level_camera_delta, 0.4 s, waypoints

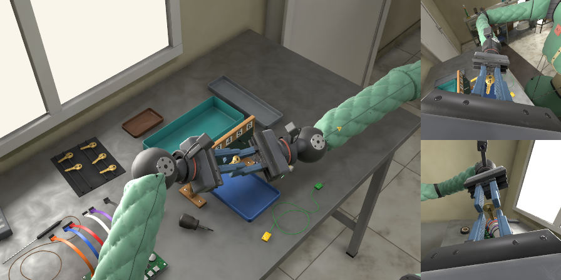R 42 835 742, -90 -12 -42, -35 -38 86, 26. L 49 804 732, 78 39 49, 30 45 -84, 21. Base. Camera 1093, -1 71 70, 100 1 0

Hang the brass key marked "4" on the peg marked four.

R500501501499500501474 L500500500500500500479 B500500500
